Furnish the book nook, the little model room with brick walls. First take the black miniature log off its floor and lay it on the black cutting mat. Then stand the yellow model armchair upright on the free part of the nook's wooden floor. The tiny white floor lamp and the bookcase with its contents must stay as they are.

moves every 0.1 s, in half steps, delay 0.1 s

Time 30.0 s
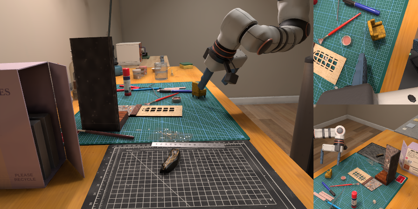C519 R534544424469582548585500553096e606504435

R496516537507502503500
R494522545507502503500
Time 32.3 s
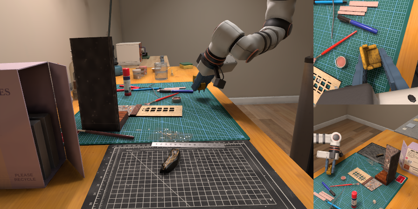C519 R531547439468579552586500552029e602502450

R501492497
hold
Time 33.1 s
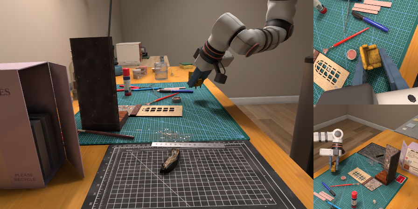C519 R524544431460579546575500566029e599504444

R446490437500464500500
R447490438501464502500
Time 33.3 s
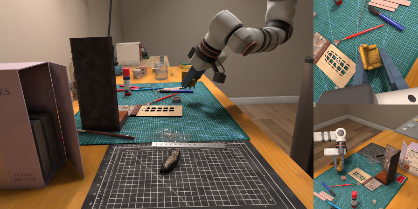C519 R518542424454579541566499575029e596505440

R447492438501464502500
R449494437498464501500
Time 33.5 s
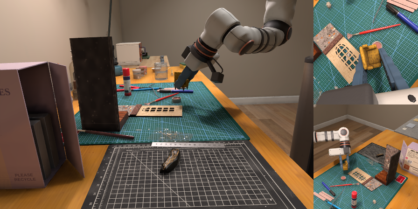C519 R512541417449579534555499584029e593505436

R449496437498462501500
R449498437500462500500
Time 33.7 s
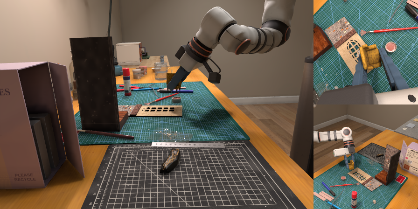C519 R506541410444579527543500590029e590505433

R449500437500464500500
R449500437498464501500
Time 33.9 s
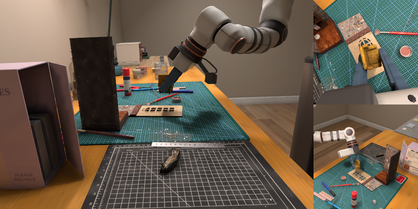C519 R500541403441579519529499596029e586505430

R449502437498464501500
R440504442498466501500
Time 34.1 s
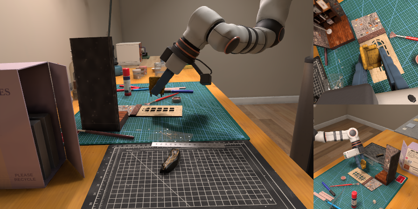C519 R494541396439579510516499599029e582505427

R432508452500472500500
R427512467500484500500
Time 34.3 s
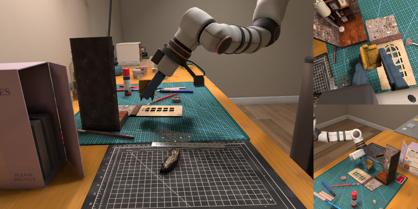C519 R487542390438579503504500600029e575503424

R424514482498492501500
R432514491
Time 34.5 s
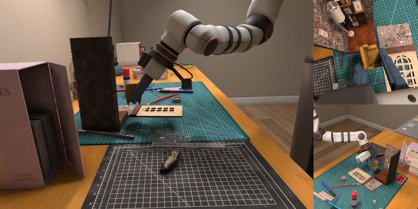C519 R479544387439579500498499600029e568500421

R445516498
R467520499
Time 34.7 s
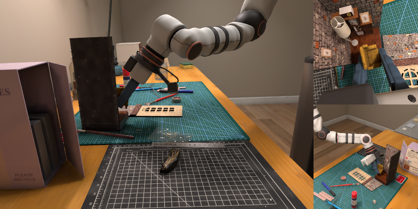C519 R471546386439579498497500600029e563497418

R486520499
R498512501
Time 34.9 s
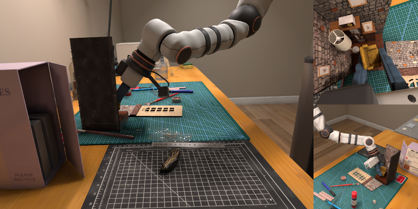C519 R468548386439579498497500600029e561496416

R503504501
R503500501
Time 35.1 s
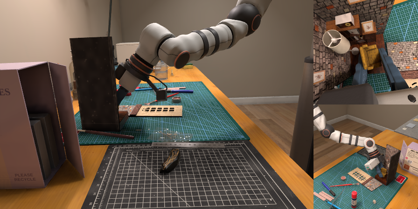C519 R467549386438579499498500600029e561496416

R503498501500500500524
hold
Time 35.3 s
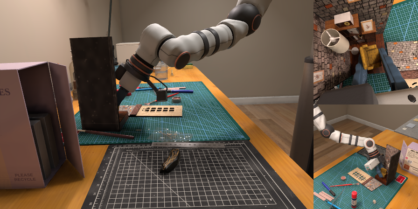C519 R468549386438579499498500600029e561496416

hold
hold
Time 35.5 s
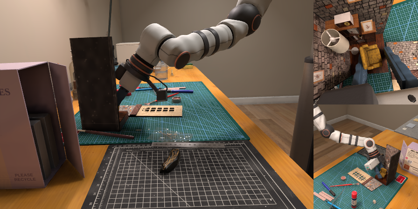C519 R468549386438579499498500600053e561496416

hold
hold
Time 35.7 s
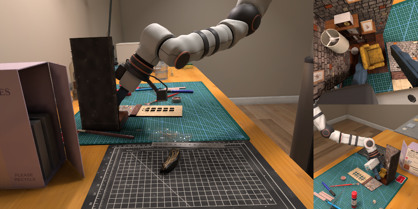C519 R468549386438579499498500600053e561496416

hold
hold
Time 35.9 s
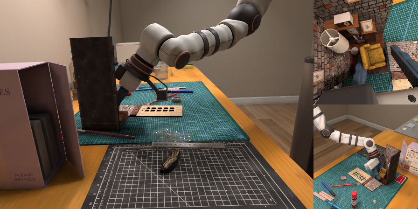C519 R468549386438579499498500600053e561496416

R503498501
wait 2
R512490497
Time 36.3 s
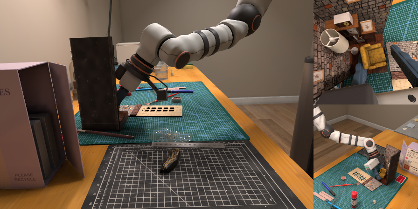C519 R468549386438579499498500600053e561496416

R525478495
R540468497
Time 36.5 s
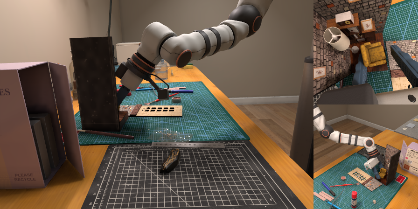C519 R470547386438579499498500600053e563497417

R551462500
R554458501
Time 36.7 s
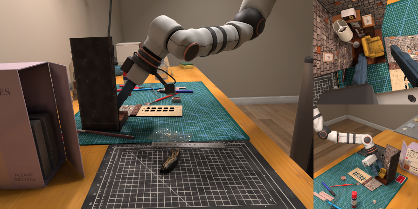C519 R476543386438579499498500600053e568500420

R554454501500500500540
R553450503500500500540
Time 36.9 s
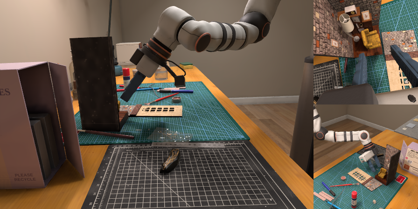C519 R481538386438579499498500600054e572502422

R551450504500500500540
R546458503500500500523
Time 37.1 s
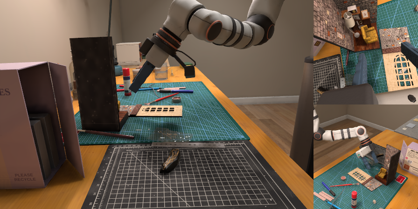C519 R487532387438578499498500600093e576503423

R533468501
R519482500
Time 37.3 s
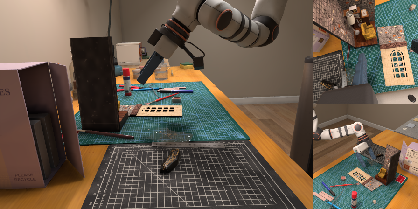C519 R491529387438578499498500600096e579504424

hold
hold
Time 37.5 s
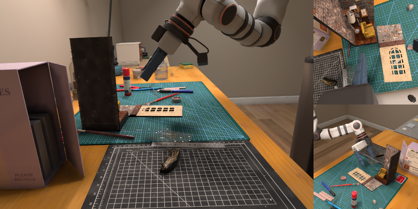C519 R492528387438579499498500600096e579504424

hold
hold
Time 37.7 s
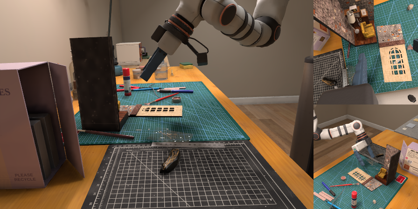C519 R492528387438579499498500600096e579504424

hold
hold
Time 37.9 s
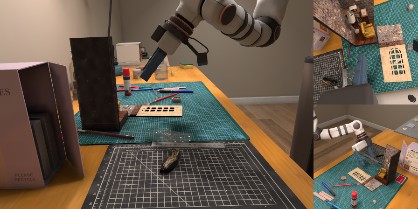C519 R492528387438579499498500600096e579504424

hold
hold
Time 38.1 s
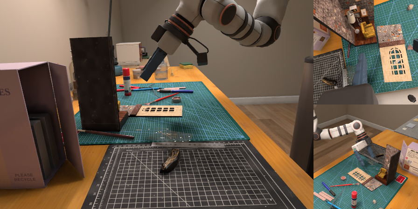C519 R492528387438579499498500600096e579504424

hold
hold
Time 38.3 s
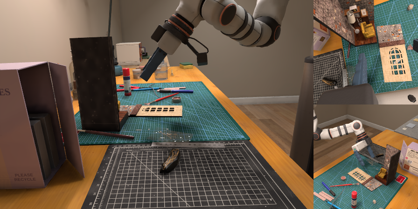C519 R492528387438579499498500600096e579504424

done
